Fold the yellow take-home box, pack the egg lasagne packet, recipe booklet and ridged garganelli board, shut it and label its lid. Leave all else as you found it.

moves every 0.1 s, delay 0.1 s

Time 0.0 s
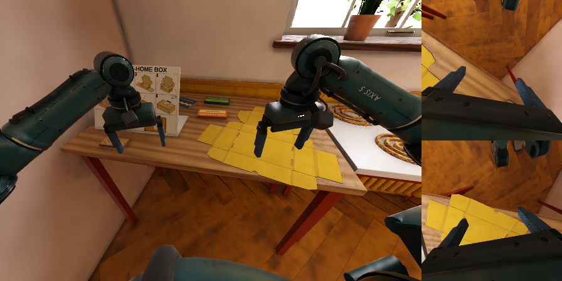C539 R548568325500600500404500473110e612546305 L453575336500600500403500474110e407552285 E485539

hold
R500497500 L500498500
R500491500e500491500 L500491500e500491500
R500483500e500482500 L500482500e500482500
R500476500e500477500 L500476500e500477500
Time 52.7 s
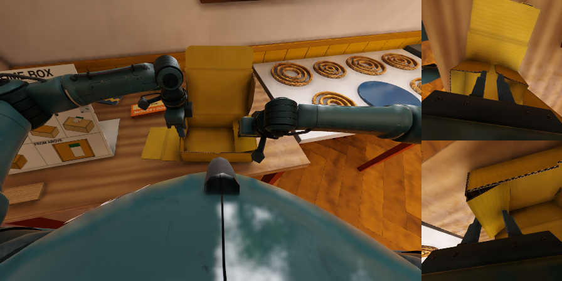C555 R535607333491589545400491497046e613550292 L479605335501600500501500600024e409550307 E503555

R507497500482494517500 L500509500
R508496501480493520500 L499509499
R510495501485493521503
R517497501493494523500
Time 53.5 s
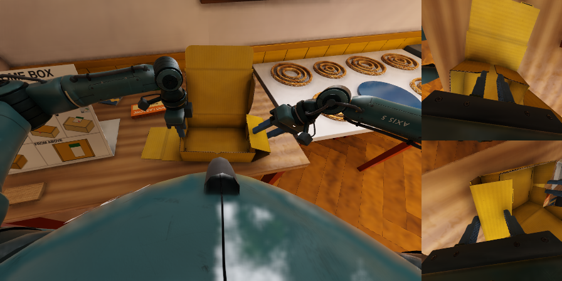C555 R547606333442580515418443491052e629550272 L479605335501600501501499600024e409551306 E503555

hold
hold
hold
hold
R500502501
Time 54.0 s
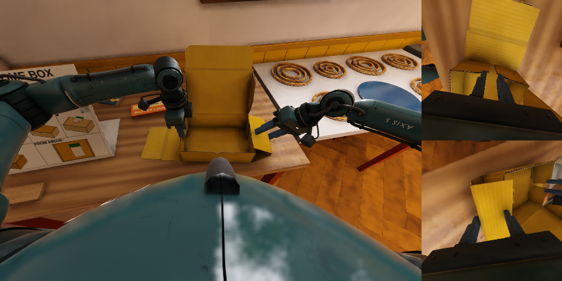C555 R548606333441579515419442491052e630550270 L479605335501600501501499600024e409551306 E503555

hold
hold
hold
R489496501500500497500 L500510499
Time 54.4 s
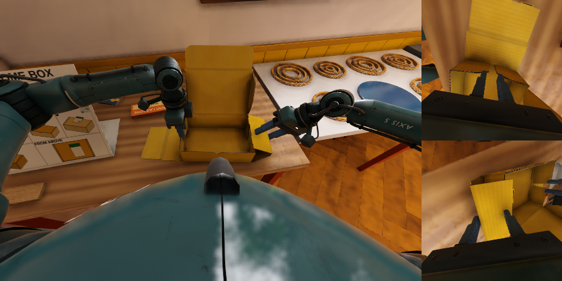C555 R548607333441579515419442491052e630550270 L479605335501600501501499600024e409551306 E503555

R478492501500500495500
R471494501501500497500 L500511499
R472500501501500501497
R481504501502500502500
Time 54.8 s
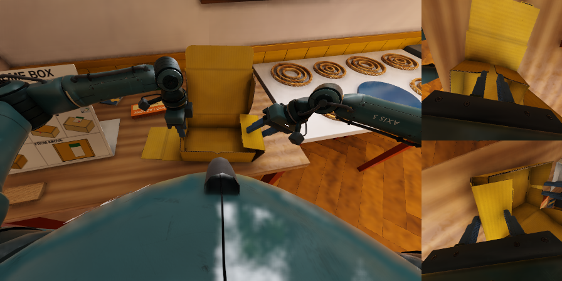C554 R539604333445582516417445490053e627550275 L479605335501600501501499600023e409551307 E503555

R491505501502500499493
R498508500504502488500
R499510500505505477496
R500512501507508471500
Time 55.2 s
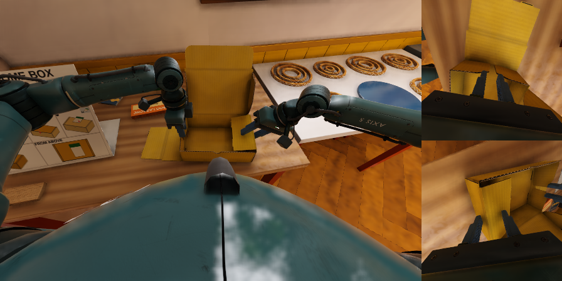C554 R536607333454586521411455490041e624551279 L479605335501600501501499600023e409551307 E503555

R500511501508509472500e472495534
R501507502506506482500
hold
hold
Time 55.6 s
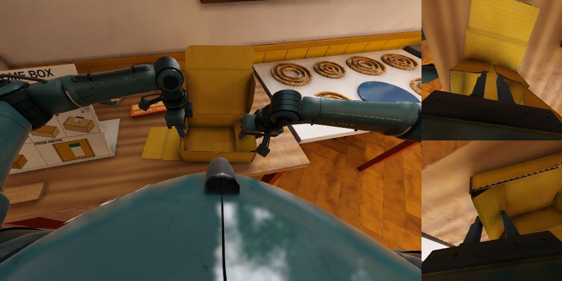C554 R536610333485593533401486496040e615549291 L479605335501600501501499600023e409551307 E503555

hold
hold
R501508503506503491495
R502515506513506484500
R502519509515506488496
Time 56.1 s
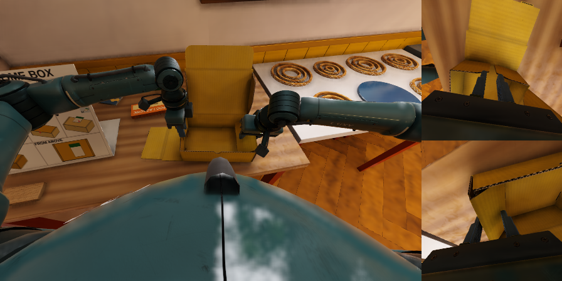C554 R536611333490593536401490497040e613550293 L479605336501600501501499600023e409551307 E503555

R503520510514502496488
R506515506508500499500
R508508502503500499477
R508504502
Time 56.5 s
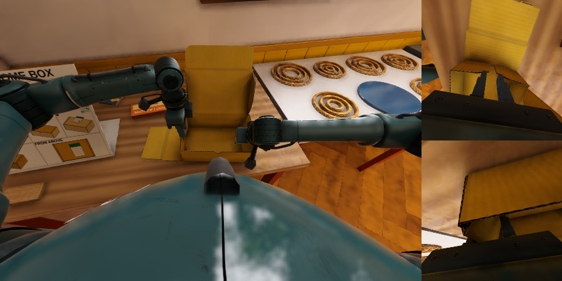C554 R537617336500585553400500501030e609555295 L479605335501600501501499600023e409551307 E503555

R507504502500500500490
R506504502500501500491
R507505502500501499500
R506506502
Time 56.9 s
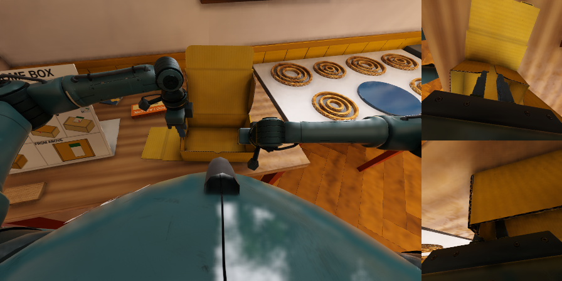C554 R539617336501585553400500501014e611555293 L479605335501600501501499600023e409551307 E503555

R505508502
R505513502
R504518502500500499497
R504522502
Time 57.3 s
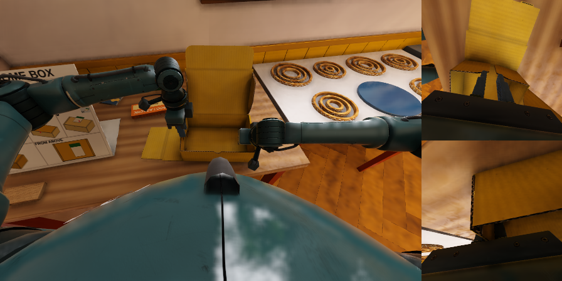C554 R539618336501584554400500501011e611555293 L479605336501600501501498600023e409551307 E503555

R504525501499500500503
R504524501
R505522502
hold
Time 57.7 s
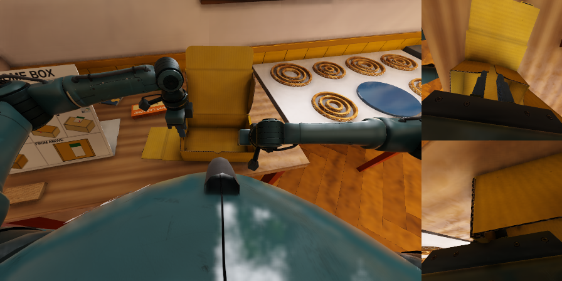C554 R540620336500586552400500501013e611555294 L479605336501600502501498600023e409551307 E503555

hold
hold
hold
L498496499497500500477
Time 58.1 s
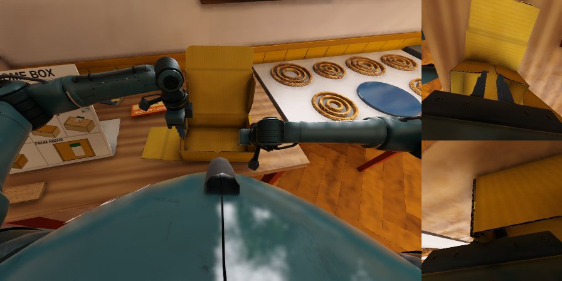C554 R540620336500586550400500501013e611555294 L479605336501600502501498600023e409551307 E503555

L494484498497499500500
L483483499499493500500
R504519504504501499487 L470490500501486499500
R504514504 L462499499502476499500
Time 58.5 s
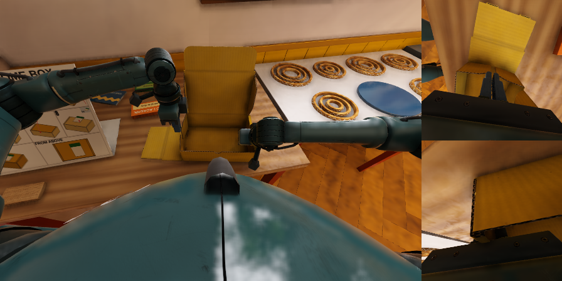C554 R540620336500587550400500501012e611555293 L474600334501600501495499600000e406549306 E503555

R504509503 L460504499503467498500
R504508503 L462509500503463498500
L463514501503462498500e473499472
R504508504504500499500 L466518502504462499500
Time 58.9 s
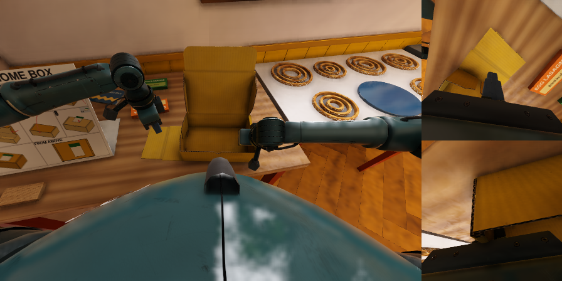C555 R540619335501587550400500501009e611555293 L458602333503600506449496586000e392549294 E503555

L468520502504462499500
L472519501504462498500
L474517502504462498500
L478515502504462498500
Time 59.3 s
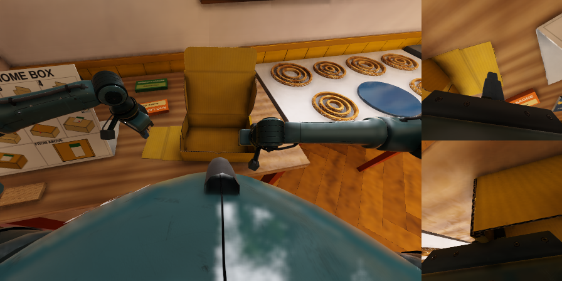C555 R540620335501587550400500501009e611555293 L444610333500599513411494545000e384550284 E503555

L481512502504464498500
L487509501502474499500
L492506501501486500500
hold
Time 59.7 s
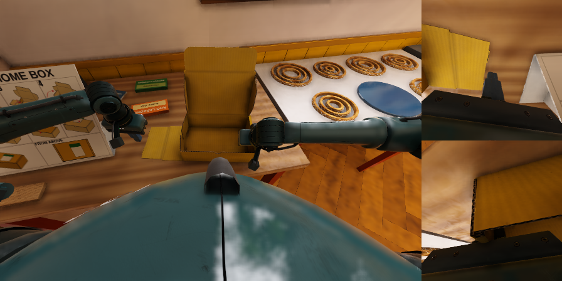C554 R540620335501587550400500501009e611555293 L437614334496599517400495503000e381551278 E503555

L499502501500499500500
hold
hold
R503507504 L500511502
R503506504 L499520504
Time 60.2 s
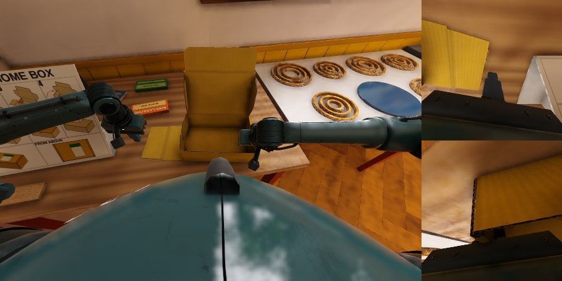C554 R540620335501587550400500501009e611555293 L436615334495598517400495500000e381551278 E503555

L499522504
L501516503e503503504
L508509502
R503506504 L514507502
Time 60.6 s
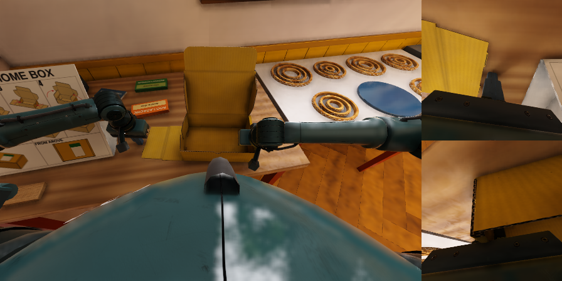C554 R540620336501586551400500501009e611555293 L436621335495598517400495500000e382553279 E503555

L516506502
L514504501
L510499501
L506494501500500497500
